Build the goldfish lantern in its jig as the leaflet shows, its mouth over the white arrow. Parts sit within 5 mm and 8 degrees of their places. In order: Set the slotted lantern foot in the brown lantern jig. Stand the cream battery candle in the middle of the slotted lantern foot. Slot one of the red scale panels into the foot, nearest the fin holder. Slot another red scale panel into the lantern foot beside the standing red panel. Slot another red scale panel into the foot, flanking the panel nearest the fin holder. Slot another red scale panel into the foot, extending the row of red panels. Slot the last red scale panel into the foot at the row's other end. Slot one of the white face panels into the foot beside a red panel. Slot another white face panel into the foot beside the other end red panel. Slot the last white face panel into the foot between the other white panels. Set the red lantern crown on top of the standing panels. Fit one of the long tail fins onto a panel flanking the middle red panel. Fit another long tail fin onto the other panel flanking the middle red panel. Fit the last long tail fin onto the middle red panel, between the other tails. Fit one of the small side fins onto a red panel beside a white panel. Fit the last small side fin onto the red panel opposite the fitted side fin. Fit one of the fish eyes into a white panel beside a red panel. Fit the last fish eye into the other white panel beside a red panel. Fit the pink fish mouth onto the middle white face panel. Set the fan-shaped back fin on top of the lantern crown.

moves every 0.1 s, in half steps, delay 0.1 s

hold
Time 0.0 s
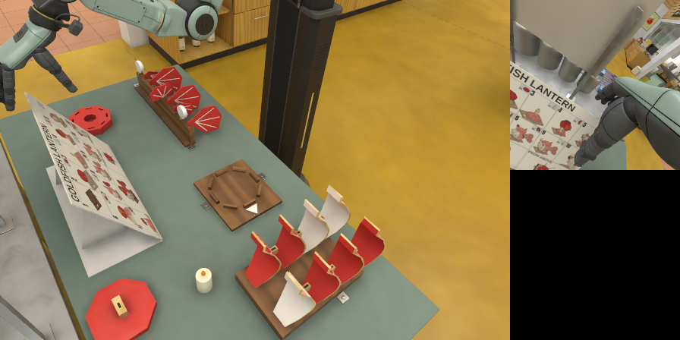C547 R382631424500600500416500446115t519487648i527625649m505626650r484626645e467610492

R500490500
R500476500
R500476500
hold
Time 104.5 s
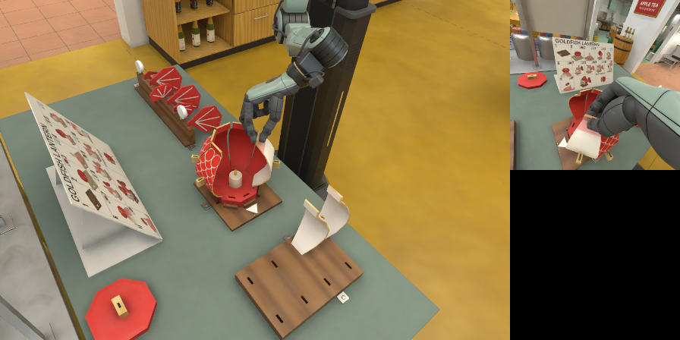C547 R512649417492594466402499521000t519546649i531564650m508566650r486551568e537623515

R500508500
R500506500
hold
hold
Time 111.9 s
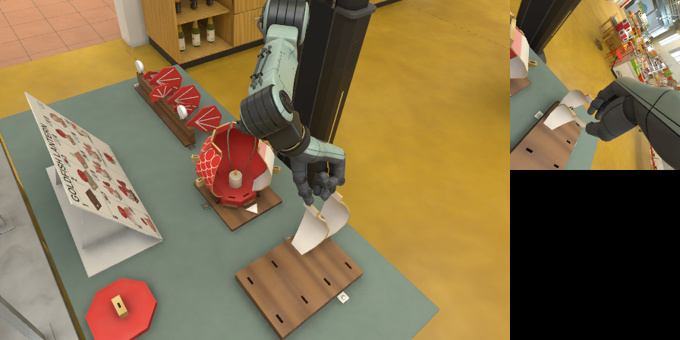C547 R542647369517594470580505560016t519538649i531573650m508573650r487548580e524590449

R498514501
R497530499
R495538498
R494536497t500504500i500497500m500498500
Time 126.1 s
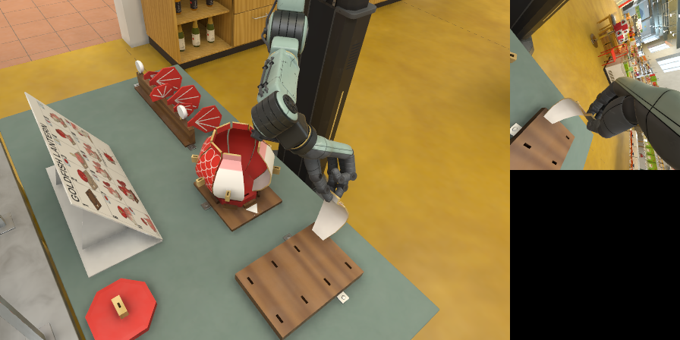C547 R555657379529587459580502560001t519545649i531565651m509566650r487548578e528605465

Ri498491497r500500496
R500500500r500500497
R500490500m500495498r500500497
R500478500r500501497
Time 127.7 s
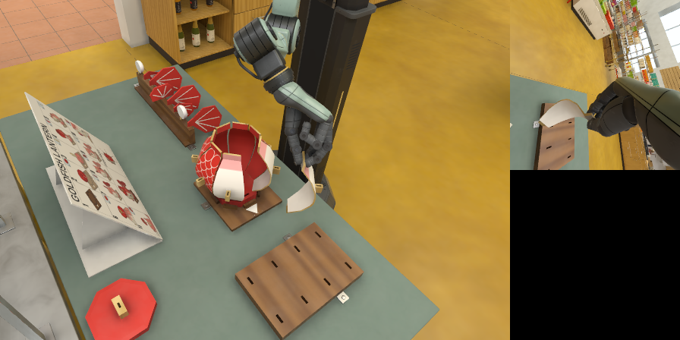C547 R534637387496586450599498489000t519546649i531565650m508566650r487551567e527617490

R434516537498552497500
R446520535499552498500
R456522532498550501500
R464520530499550503500
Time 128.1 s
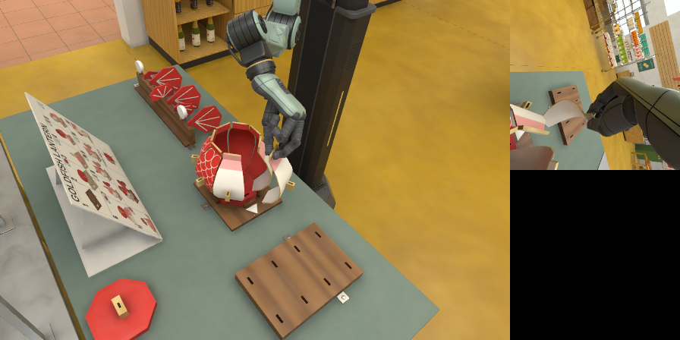C547 R519640396479587455587496451000t519546649i531565650m508566650r487551567e529622505

R467520530501550502500
R468522529501548502500
R476520527501532502500
R483514523499514503500
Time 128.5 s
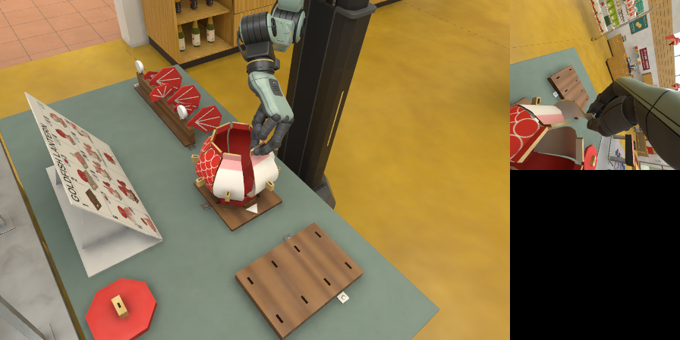C547 R511645403464587466563497423000t519546649i531565650m508566650r487551567e534623520

R491510512
hold
R500502500
hold
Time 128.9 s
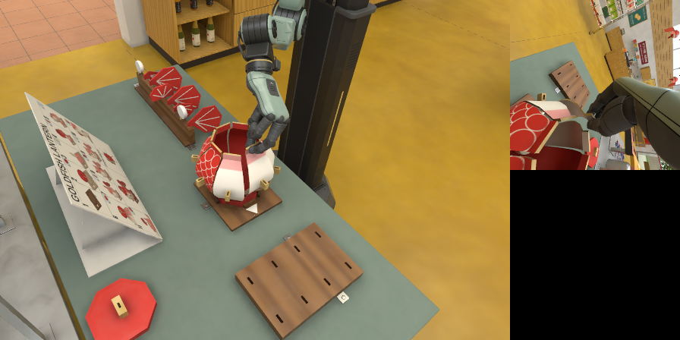C547 R509646405462586467562497422000t519546649i531565650m508566650r487551567e535623522

hold
R500500500
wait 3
R502500499i499493498m499494497
hold
hold
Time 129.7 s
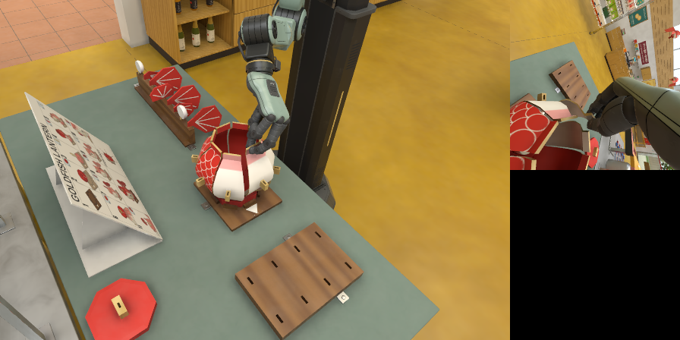C547 R510647405462586467562497422000t519546649i531565651m508566650r487551567e535623522

hold
R497502506499504498500
R494504513496506498500
R492504514494506497500
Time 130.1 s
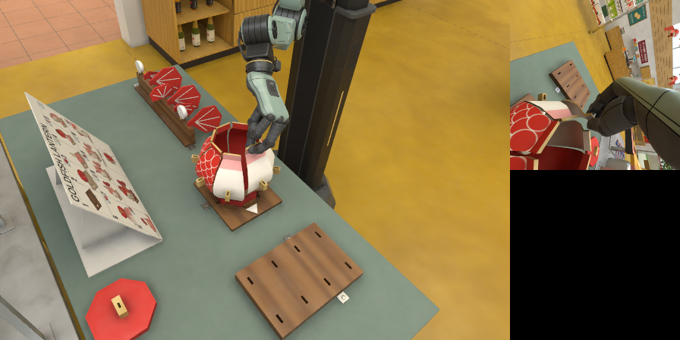C547 R509647406462586467561496421000t519546649i531564651m508566650r487551567e535623523

R492502514494506497500
R495502507
R498504501500502500500
hold
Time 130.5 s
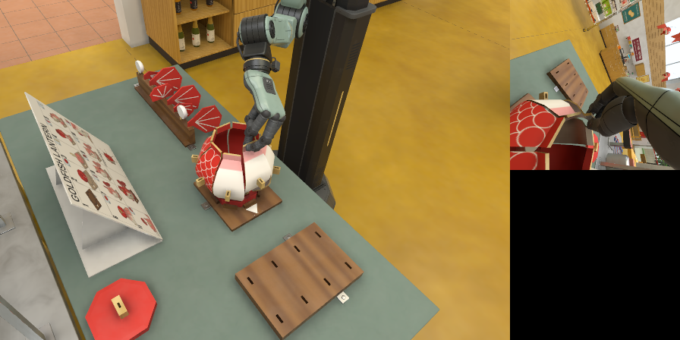C547 R508648408462586465558492419000t519546649i531564651m508566650r487551567e537623527

R499502498
hold
hold
hold
R503500501
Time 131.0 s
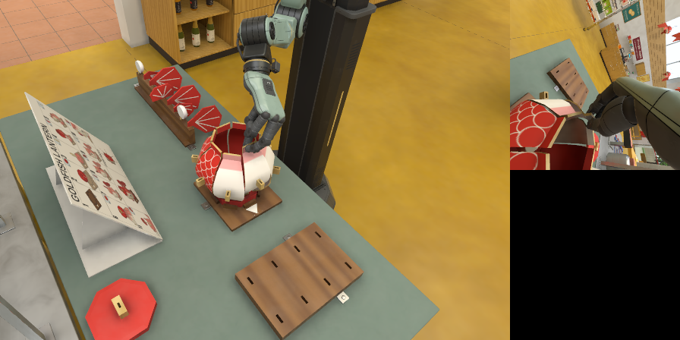C547 R508648408462586466558493419000t519546649i531564651m508566650r487551567e537623527

R505500502
R504500502
R501502502
R500506500
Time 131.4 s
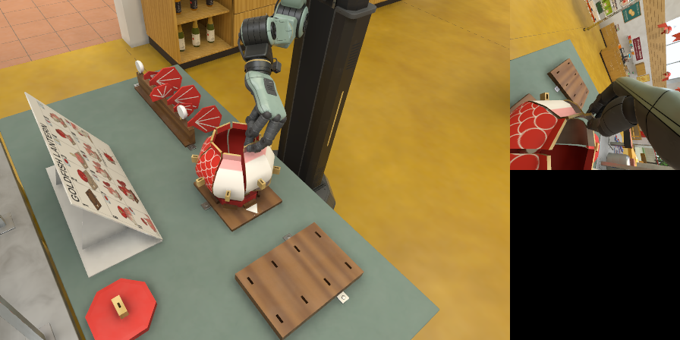C547 R508648408462586466558493419000t519546649i531564651m508566650r487551567e537623527

R500508500
R500506500
hold
R500502500
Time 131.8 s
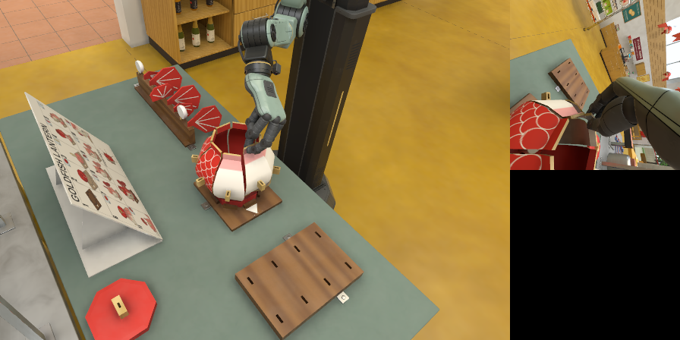C547 R508649408462586466558493419000t519546649i531564651m508566650r487551567e537623528

hold
hold
hold
R497506499
R496514500501500497500
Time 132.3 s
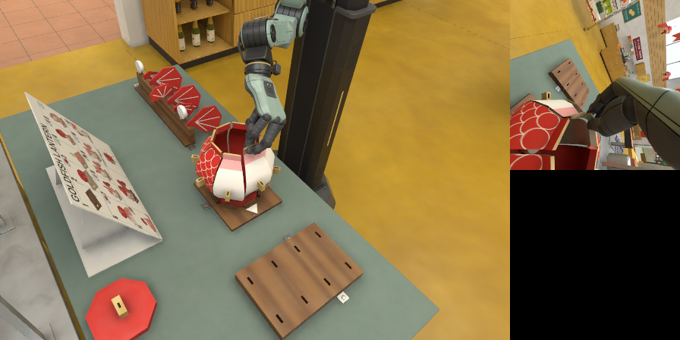C547 R508650408462586466558493419000t519546649i531564651m508566650r487551567e537623528

R496518500
R496516498501498497500
R497512499
hold
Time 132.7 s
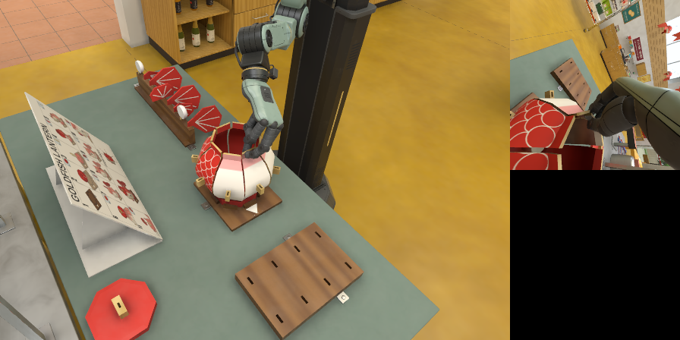C547 R507654408464587466558492419000t519546649i531564651m508566650r487551567e537623527

hold
Rt501510497i499495498m500495498
Rt500503499i499498499m500498499
Rt500499500i500501500m500501500
R500502500
Ri500501500m500501500
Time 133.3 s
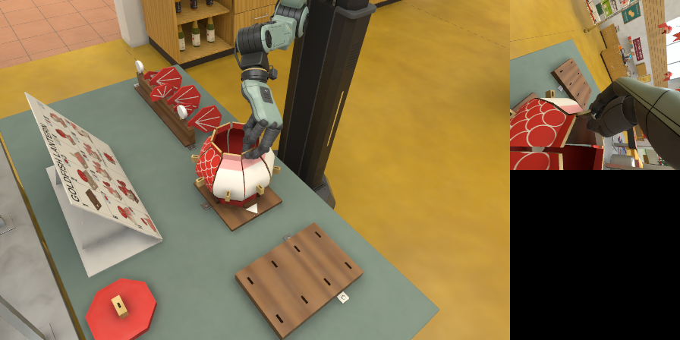C547 R507654408464587466558492419003t519544649i531566651m508567650r487551567e537623528

Rt500499500i500501500m500501500
Rt500497500i500503500m500503500
Rt501494500i501511501m500506500r500499504
Rt501495499i499508499r500498506
R500494500i499504499r500499506
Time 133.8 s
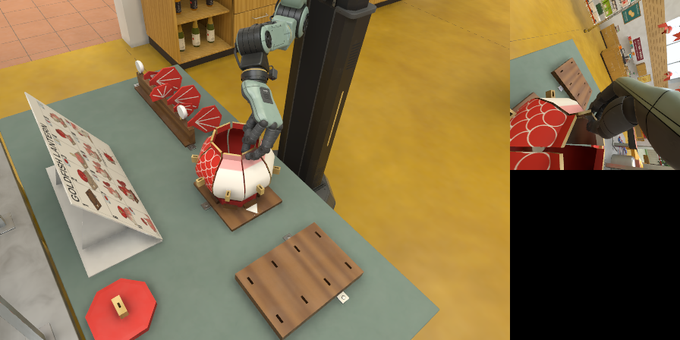C547 R507654408464587466558492419010t519541649i532570651m508571650r487551568e537623528

R500482500t500500499i499499499r500499507
R498470501r500499506
R498460501m500499500r500499505
R498456501
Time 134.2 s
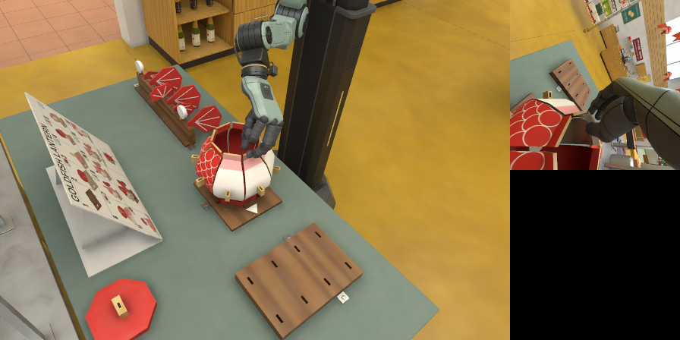C547 R507649408464587466558492419015t519539648i531573650m508574650r487549578e536623526

R500460500
R500470500
hold
hold
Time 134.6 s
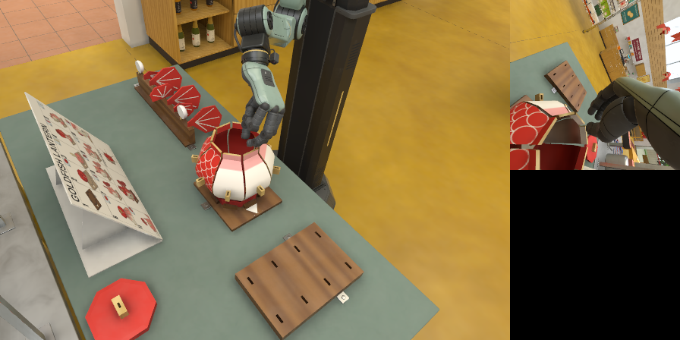C547 R507642408464587466558492419015t519539648i531573650m508573650r487548580e536623524

hold
hold
B501500501
B506500508
B514500519
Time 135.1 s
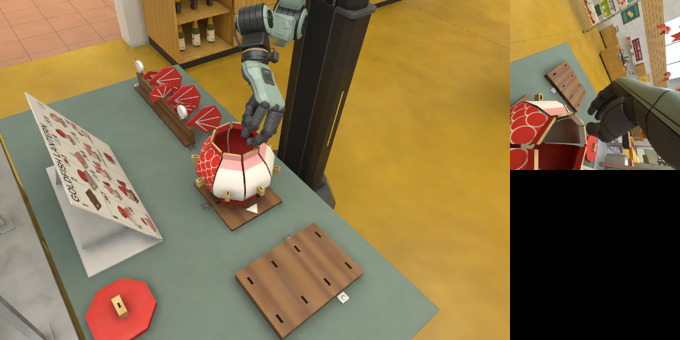C547 R507642408464587466558492419015t519539648i531573650m508573650r487548580e536623524

B522501530
R497502495 B528501539
B534501546
B539502553
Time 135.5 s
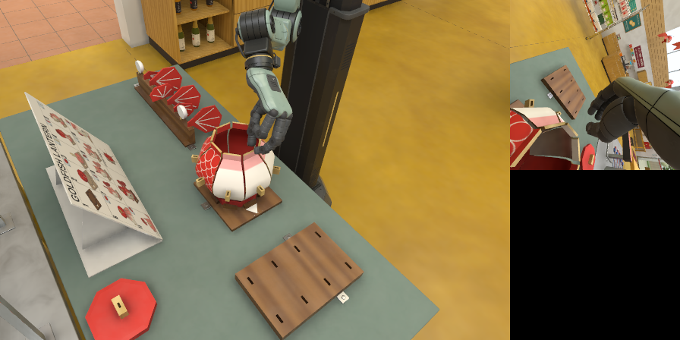C547 R513642397468587462566492426015t519539648i531573650m508573650r487548580e527623514

R502500499 B543502559
B544502560
B544502560
B542502559
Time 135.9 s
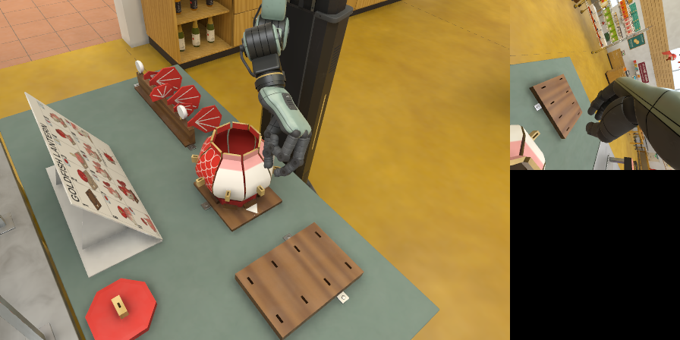C547 R523641382474587458577492437015t519539648i531573650m508573650r487548580e520623501

B539502555
B535502549
B530501540
B523501530
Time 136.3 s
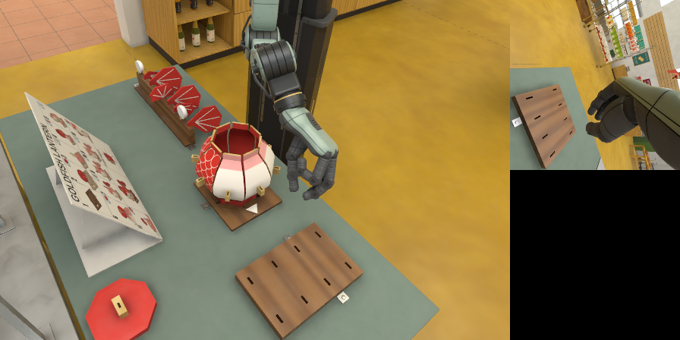C547 R536642367482587454587492451015t519539648i531573650m508573650r487548580e513623485

B515501521
R500498504 B506501510
R498498504
hold
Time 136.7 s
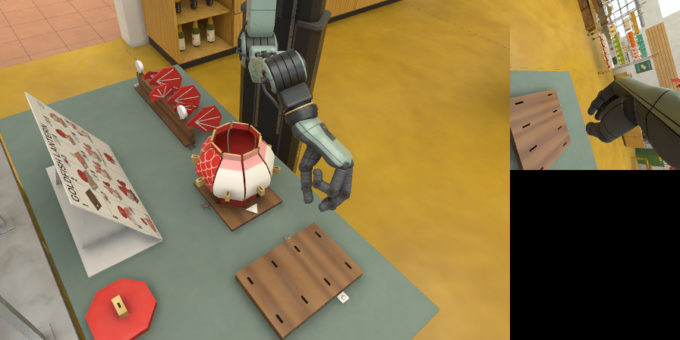C547 R542642362485587453590492457015t519539648i531573650m508573650r487548580e511623478

hold
hold
R486484492502508500500t500498501i500501500m500502500 B500500500
R468466487502516498500t500495501i500505500m500506500
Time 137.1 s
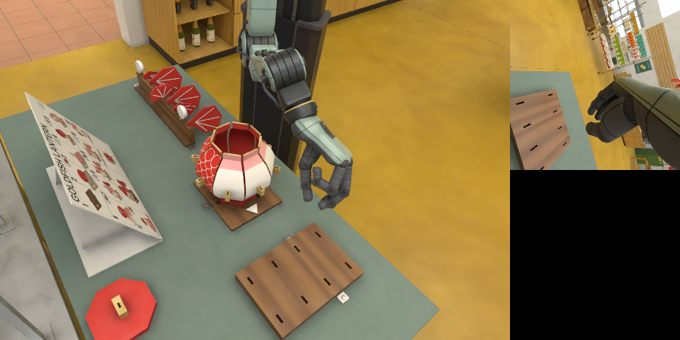C547 R541641362485587453590492456015t519539648i531573650m508573650r487548580e511623477

R442462477504530496500t500493500i500507500m500507500
R415472467508544496500t500495500i500505500
R403490460510552494500
R401508456510556492500
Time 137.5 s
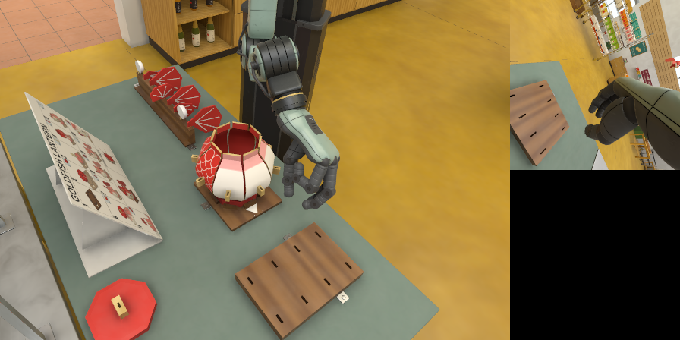C547 R526635357476590462575492434028t519532649i531580650m508580650r487548580e511623470

R403524456508556492500
R405536458506554492500
R407544462506552492500
R407548462504552492500
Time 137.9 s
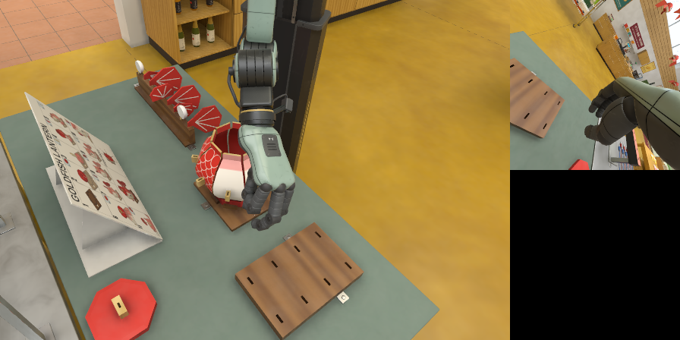C547 R507640349472593478546492411029t519532649i531580650m508580650r487548580e510623465

R407552460504552492500
R407552460504552490500
R407550462502552490500
R405550464500552490500
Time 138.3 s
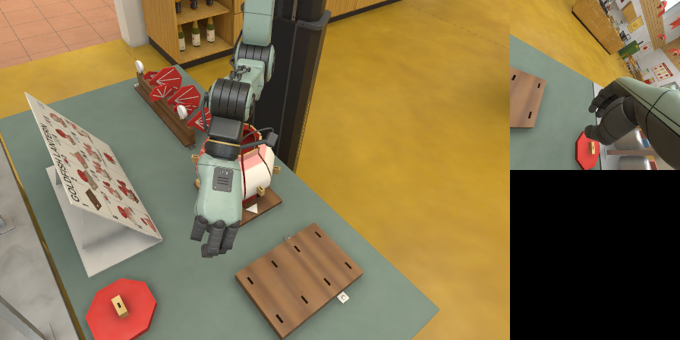C547 R484652340475597495502495400029t519532649i531580650m508580650r487548580e507621454

R405550466498552488500
R405554468498552488500
R408558472498552488500
R410562475496550488500
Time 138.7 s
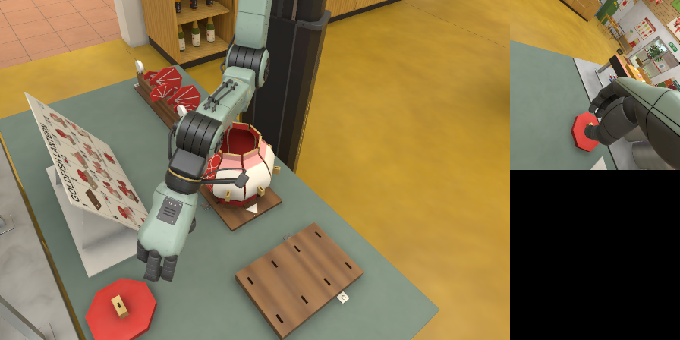C547 R466662334483599502467497406029t519532649i531580650m508580650r487548580e503618445

R414564477494550488500
R418566481492548488500
R428566485492544490500
R440564489492538492500
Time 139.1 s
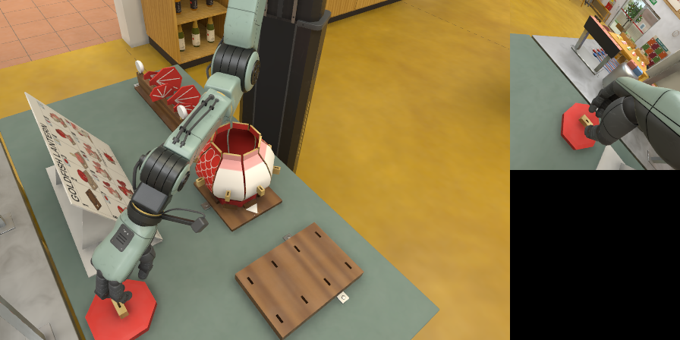C547 R447676329495600504434499425029t519532649i531580650m508580650r487548580e495612434

R460552493494526496500
R484540496496512498500
R496524500
R500510502
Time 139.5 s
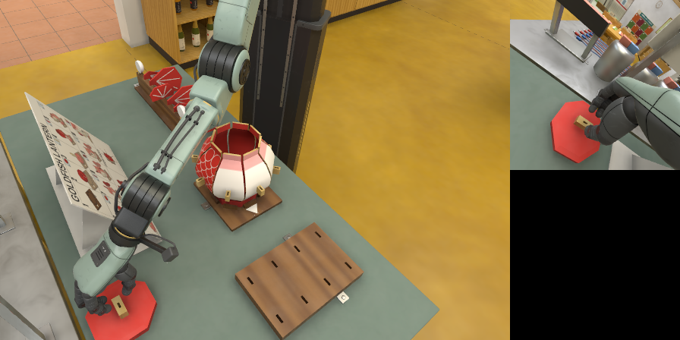C547 R438688327501600501420501439029t519532649i531580650m508580650r487548580e490607426

hold
hold
R502510498
R502520496
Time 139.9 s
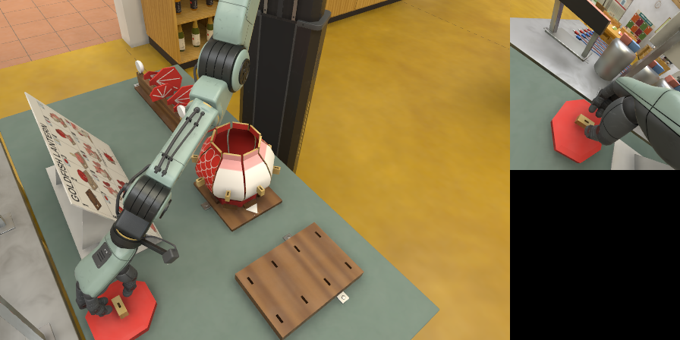C547 R438689327500600500420500439029t519532649i531580650m508580650r487548580e490607426

R500526496
R500528496500500502500t500504500i500498500m500498500
R500522498t500507500i500495500m500494500
R500512498t500507500i500495500
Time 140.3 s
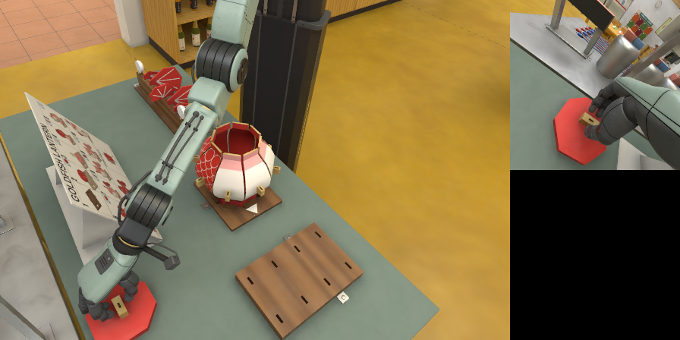C547 R438695327500600500420500439028t519533649i531580650m508580650r487548580e489605422

R500508502t500506500i500495500m500494500
R500506502t500505500i500495500m500494500
Rt500500499i500495500m500499500
R500504500t501505498i500498499m500498498
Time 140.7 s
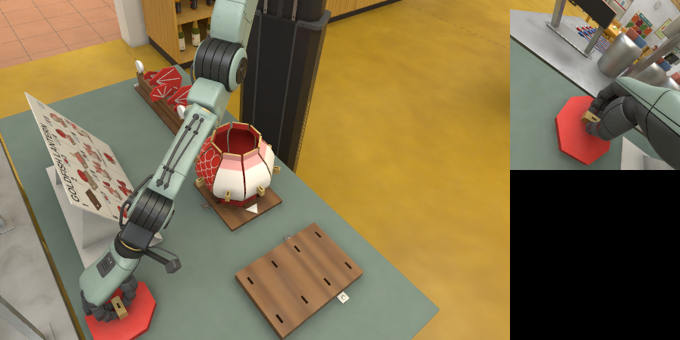C547 R438697326499600500420499439015t519539649i531574650m508573651r487548580e489603421

Rt501511496i499497498m500495497r500500497
Rt502517495i499495498m500493497r500500496
Ri499494498
Ri499493498r500500497
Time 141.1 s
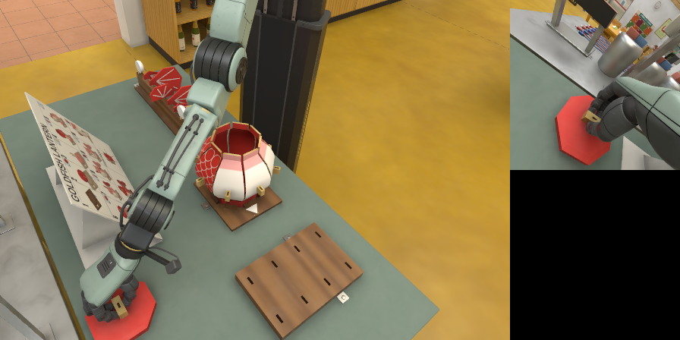C547 R438697326499600500420500439013t520541648i531573650m508573650r487549576e488603421

R500496500m499493497r500500497
R504480500r500500497
R512462502500498500500r500501497
R530454508500492500500r500501497
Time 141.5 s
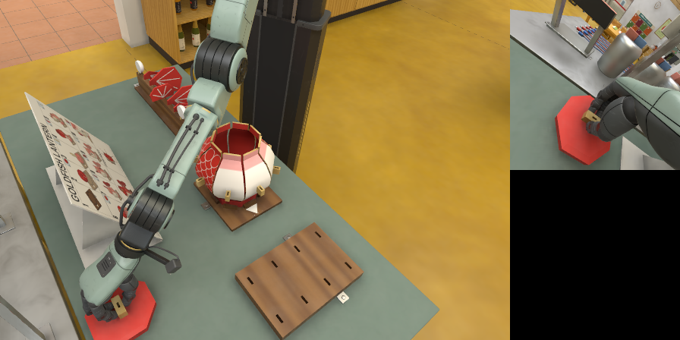C547 R439694326499600500421499439013t520541648i531573650m508573650r487549573e490606424

R544454511500488500500
R554454513500486500500r500501497
R566450515500484500500
R576446519502480500500
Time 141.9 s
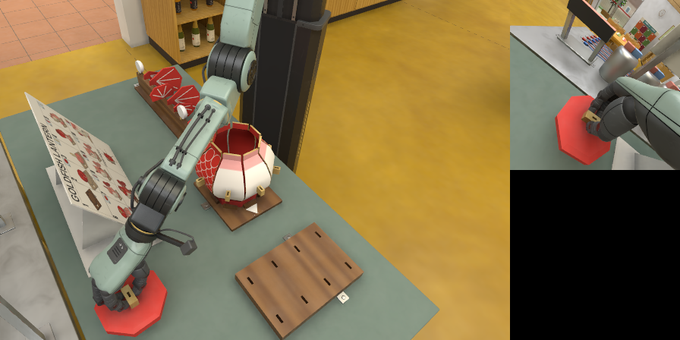C547 R449683329499600499426499432013t520541648i531573650m508573650r487550569e497613435

R582442521502476500500r500502499
R586440521500474500500
R586440523500472500500
R586440523502470498500
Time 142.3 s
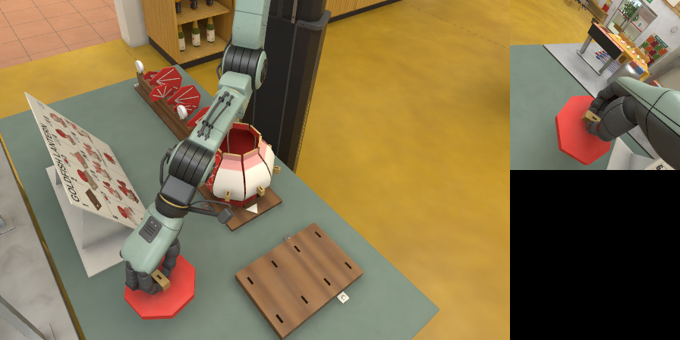C547 R467670334498600499440498420013t520541648i531573650m508573650r487552568e504618446

R586438523502468498500
R584438521500468498500
R582436521502470496500
R580432519502472496500
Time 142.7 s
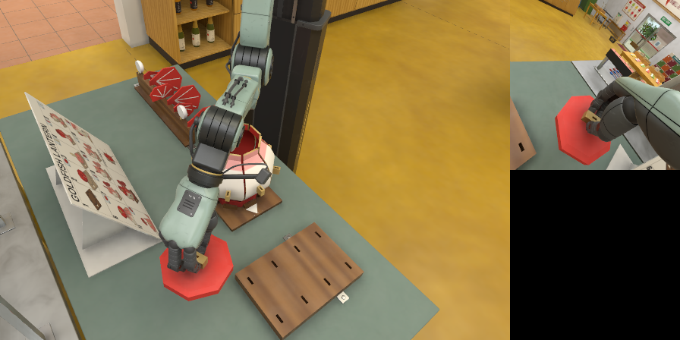C547 R484658338498600498458497409013t520541648i531573650m508573650r487552568e507620452

R582434519502474496500
R586440523504478496500
R590448527504480498500
R592456528502480498500
